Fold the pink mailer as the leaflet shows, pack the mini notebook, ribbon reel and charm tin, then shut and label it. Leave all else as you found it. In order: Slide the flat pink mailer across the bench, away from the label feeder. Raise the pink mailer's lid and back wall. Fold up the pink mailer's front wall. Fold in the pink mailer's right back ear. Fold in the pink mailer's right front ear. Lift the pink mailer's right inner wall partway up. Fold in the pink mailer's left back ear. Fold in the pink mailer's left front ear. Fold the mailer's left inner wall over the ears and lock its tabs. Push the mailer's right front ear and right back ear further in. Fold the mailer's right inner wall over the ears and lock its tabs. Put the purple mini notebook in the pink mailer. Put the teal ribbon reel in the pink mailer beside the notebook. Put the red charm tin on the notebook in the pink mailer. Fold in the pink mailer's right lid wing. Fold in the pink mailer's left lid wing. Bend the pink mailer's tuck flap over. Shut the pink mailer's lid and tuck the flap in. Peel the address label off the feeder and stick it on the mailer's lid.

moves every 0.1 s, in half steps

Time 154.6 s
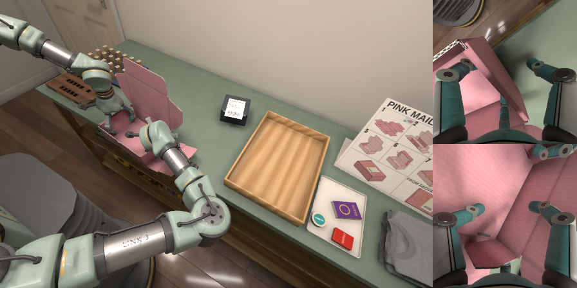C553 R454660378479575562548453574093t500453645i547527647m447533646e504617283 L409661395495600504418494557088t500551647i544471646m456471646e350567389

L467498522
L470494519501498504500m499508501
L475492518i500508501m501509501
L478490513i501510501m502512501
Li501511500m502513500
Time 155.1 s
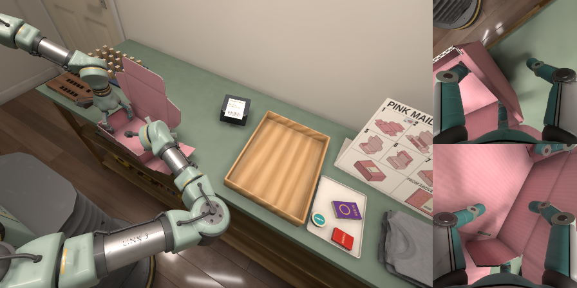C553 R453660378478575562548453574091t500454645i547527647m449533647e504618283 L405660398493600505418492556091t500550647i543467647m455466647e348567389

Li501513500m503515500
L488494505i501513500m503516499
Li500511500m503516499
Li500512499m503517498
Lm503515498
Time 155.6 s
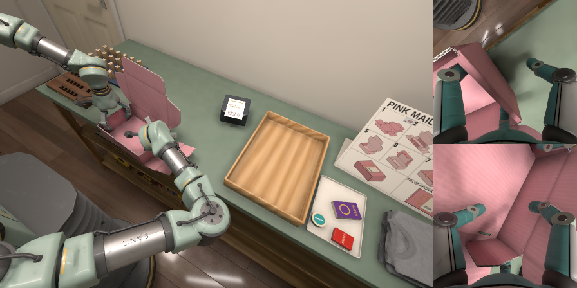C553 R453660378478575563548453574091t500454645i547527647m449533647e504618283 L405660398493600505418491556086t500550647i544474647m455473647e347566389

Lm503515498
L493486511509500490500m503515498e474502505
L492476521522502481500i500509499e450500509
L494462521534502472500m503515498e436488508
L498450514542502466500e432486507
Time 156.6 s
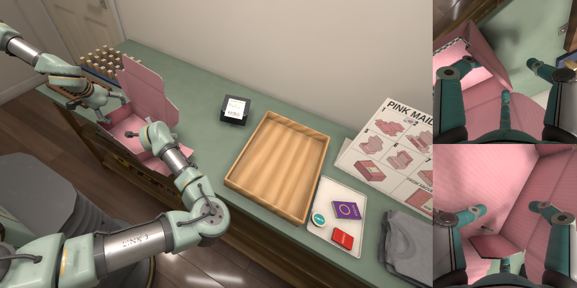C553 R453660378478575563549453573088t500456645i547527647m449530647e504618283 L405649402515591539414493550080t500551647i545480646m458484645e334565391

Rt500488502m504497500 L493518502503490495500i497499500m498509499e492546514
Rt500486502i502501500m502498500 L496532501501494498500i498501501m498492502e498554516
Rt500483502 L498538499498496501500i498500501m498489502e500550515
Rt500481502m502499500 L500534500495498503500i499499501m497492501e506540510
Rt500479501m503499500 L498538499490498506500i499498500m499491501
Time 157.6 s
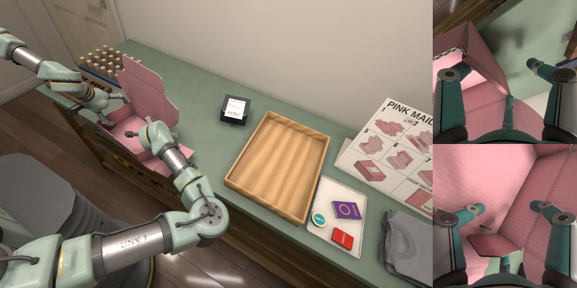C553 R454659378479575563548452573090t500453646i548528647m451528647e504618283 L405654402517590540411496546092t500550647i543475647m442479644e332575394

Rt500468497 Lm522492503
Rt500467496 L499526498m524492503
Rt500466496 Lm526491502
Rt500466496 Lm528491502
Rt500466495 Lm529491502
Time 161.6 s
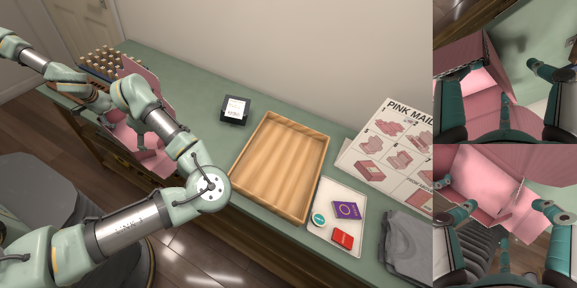C553 R453635361490595531580526446103t500440647i552530647m448530647e503599292 L405657402513592536412494547085t500551647i544475647m456475647e334576394

hold
hold
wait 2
R500498500 L499498498 B500502498
R501498502500498500500 L497498497500498500500 B499505495
R501498504500496500500 L497498497500496500500 B499507493
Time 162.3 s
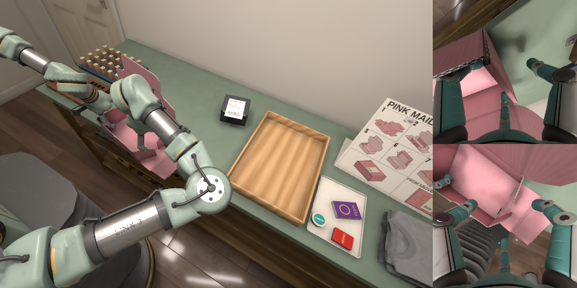C553 R453634360490595531580526446103t500440647i552530647m448530647e502599291 L405657402513592536412494547085t500551647i544475647m456475647e334576395

R501496504 L495498497500494500500 B499509491
R503496505501494498500 L495498495500494500500 B499510489
R505498505501494498500 L497498495500494500500 B499512487
R507498506500492500500 L496498493500492500500 B499514486
R506498508500492500500 L496498493500492500500 B498515484
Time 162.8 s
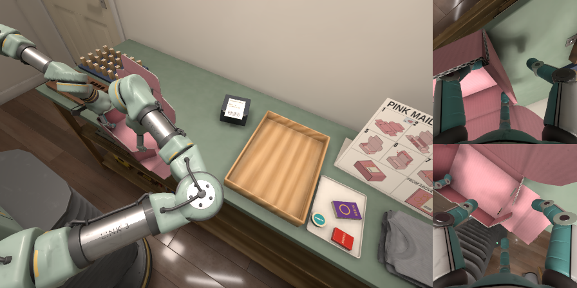C553 R453634360491595531580525445103t500440647i552530647m448530647e498598288 L405657402513593536412494548085t500551647i544475647m456475647e335576398

R506498510500490500500 L493498494500492500500 B498515483
R506496508500490500500 L496496493500492500500 B498515483
R508496508500490500500 L496496493500490500500 B499516484
R510498509500492500500 L496498493500490500500 B499515484
R508498508500492500500 L495498495500492500500 B499515484
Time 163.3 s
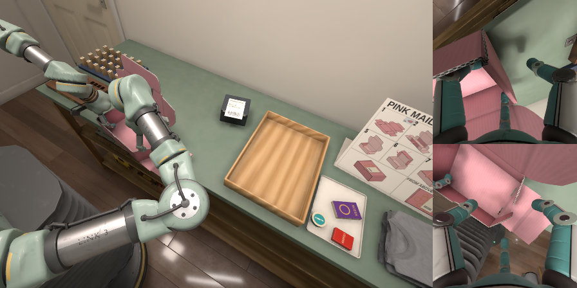C553 R453634360491595531580526445103t500440647i552530647m448530647e491598284 L405657402513593536412494547085t500551647i544475647m456475647e336576404

R508498508500492500500 L495498495500492500500 B498514485
R507496506500492500500 L495496495500492500500 B498512487
R505496505 L495496495 B499510489
R505498503500494500500 L498498493500494500500 B499509491
R505500503 B499507493
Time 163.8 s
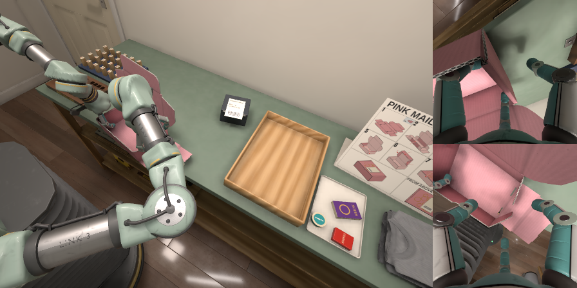C553 R453634361491595530580526445103t500440647i552530647m448530647e486598281 L404657402512593536412494547085t500551647i544475647m456475647e338576407

R501498502 B500505495
L499496498501498498500
hold
R501498498
hold
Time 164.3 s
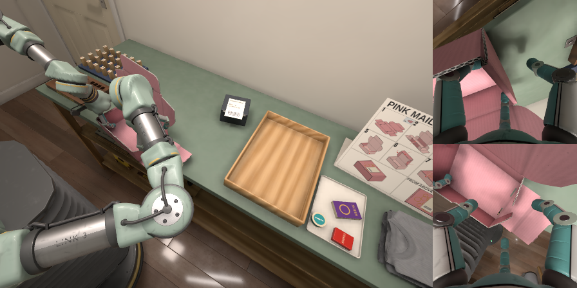C553 R453634361490595530580525446103t500440647i552530647m448530647e485598281 L405658402513593536412494547085t500551647i544475647m456475647e338576408

hold
hold
Rt500504500i496498500m504498500 L504502499490506508500t500495500i496502500m504502500
L511504497477512515500t500493500i494503500m506504500
Rt500504500i496498500m504498500 L513510499466520520500t500491499i489506499m511506499
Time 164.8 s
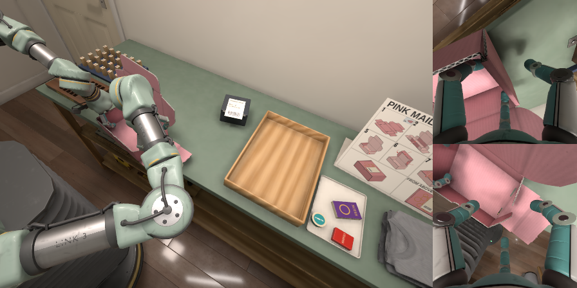C553 R453634361490595530580525446097t500443647i549528647m451528647e485598281 L405658402511594532413493549078t500547647i541476647m459476647e338576408

R498502499t500503500 L512512503458524524500t500497500i498501500m502501500
R495520505500502500500t500501500i495498500m505497500 L506516508456524524500t500496500i496502500m504502500
R491542510t500509500i486492499m514492499 L506514508459522520500t500488498i486508497m514508497
R488562515500504500500t500501500i497498500m503498500 L503520505472516513500t500497500i498501500m503501500
R490572516500506500500t500499500i504502500m496502500 L499528502t500492499i491506498m510506498
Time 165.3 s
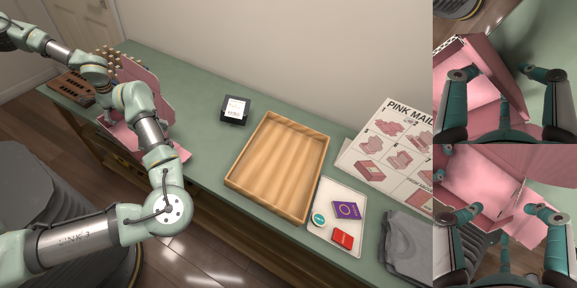C553 R452641363491595530579525444080t500449647i541523647m460523646e484601282 L407662403498600504423496563054t500536646i530483646m470483646e341581408

R492574516501506498500 L498528501t500504501i506497501m495497501
R490568516501506498500m495503500 L496526499
R480554522
R468540527 Lm496498501
R457526536 L498508499t500501500m495497501
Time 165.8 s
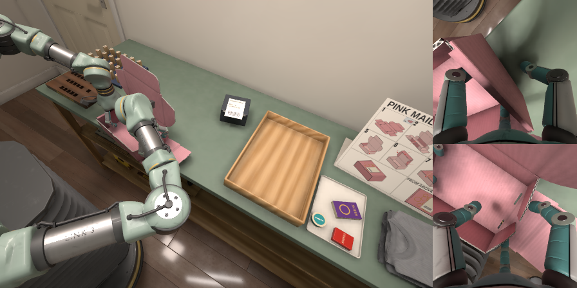C553 R449653367492595531578525442092t500446647i547527647m453527647e482609285 L407665403498600502423497564057t500539646i531482645m469482645e341584409

R450516541 Li505497502m495497502
R447508544 Lm494496502
R447504544 Li506496502
R450500541 Li506496502m493496502
R453498535 Li506495502m493496502
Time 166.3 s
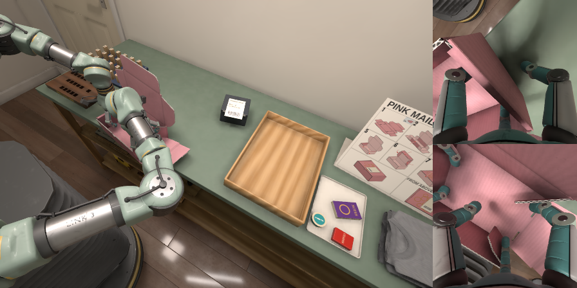C553 R439655375492595530578525442092t500446647i547528647m454529647e477610296 L407665403499600502423498564059t500539646i532482645m468481646e341584409

R464496526m499497500 Li507495503m492496502
R477496517 Li507494503m492496502
Ri501498500
R498494501 Li508494502
R505484495 Li508493502
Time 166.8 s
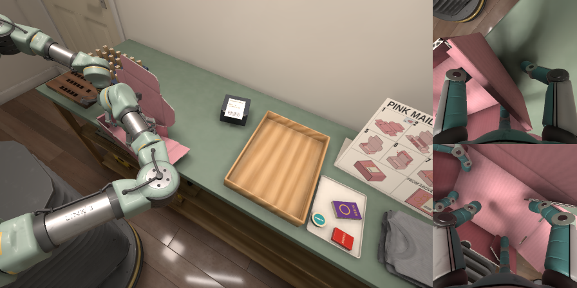C553 R435655378492595530578525442092t500446647i547527647m453526647e475610300 L407665403499600502423498564062t500539646i532482646m465479647e341584409

R514468487e506492491 L497506497i509493502
R522450479e516478479 L497484495
R529434470e519466474 L500458494
R529420454m499500500 L502422494m497500501
R523410438501504502500 L501392496i498502499m503502499
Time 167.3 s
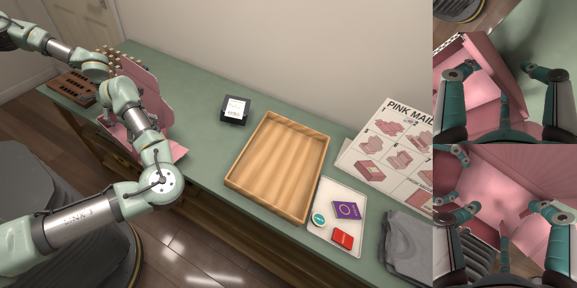C553 R440644373492595531577525442091t500446647i547526647m453526647e478605296 L407658403498600502423497564072t500539646i540476648m460478648e341580408

R512406423507526514500i500501500m500501500 L497382497i495504499m505503499
R501406409515552531500 L497384497499504502500i494504499m505502499
R498414398520578551500 L507402489499522502500
R501426388519594567500 L522424479498546499500
R511444381517602585500 L537456462498572499500
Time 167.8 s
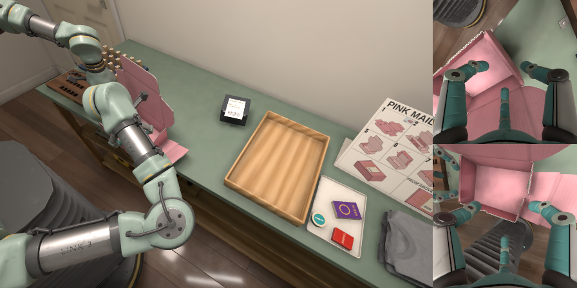C553 R441627355483587546537549421092t500446647i547527647m453527647e485605278 L409639401498600502433497574063t500539646i535480647m465480647e340568405

R525458376511604598500e506610336 L546486452498588499500
R541478378505598607500 L543522454498598499500
R554496384498590609500e473602307 L537554462496602499500
R562516400493578606500e461574312 L524576473496598499500
R561528419489564594500 L513586483497590497500
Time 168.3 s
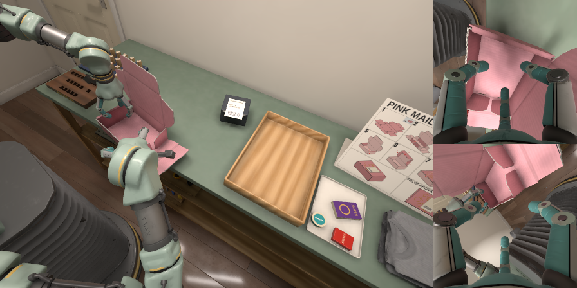C553 R448624335464568564456548424092t500446647i547527647m453527647e483625243 L416644394499600501486499599063t500539646i534480647m466480647e348570403

R543524447493542566500 L504584491499566498500
R524514471494522538500 L499580496499542498500
L498572499
L496564501
L498552501
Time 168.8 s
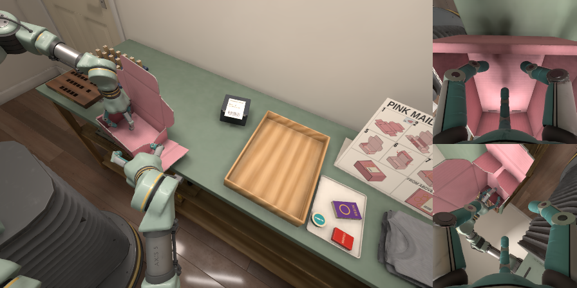C553 R454627328457559568431527433092t500446647i547527647m453527647e479629228 L417661393500600500517500599063t500539646i534480647m466480647e350580404

L496544499
L496536499
L496532499500500500500
L496528499
hold
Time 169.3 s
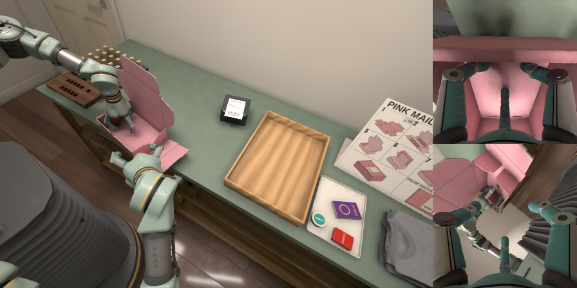C553 R454627328457559568431528433092t500446647i547527647m453527647e479629228 L417665393500600500517500599063t500539646i535480646m466481646e351583405

Li499500501
hold
Li498500501
Li499500501m501500501
Lt500496500i495502500m505503500
Lt500493499i490505499m509505499
R499498504
Lt500493499m509505499
